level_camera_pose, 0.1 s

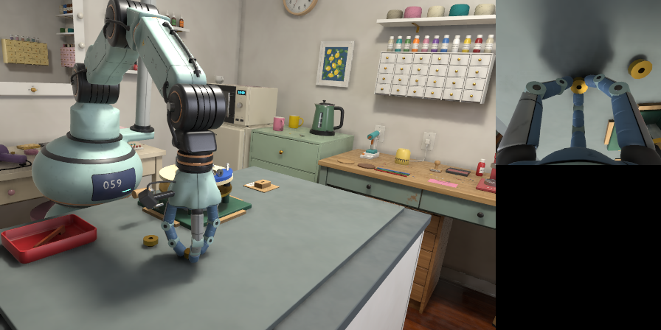R -77 304 552, 1 100 0, -29 0 96, 21, tips 0 -18 146, 17 10 148, -16 9 147. Base. Camera 334, 2 25 97, 100 -7 0
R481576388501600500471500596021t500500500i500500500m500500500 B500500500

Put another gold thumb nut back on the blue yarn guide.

R481575388500600500471500596007t500509496i488493494m512493494
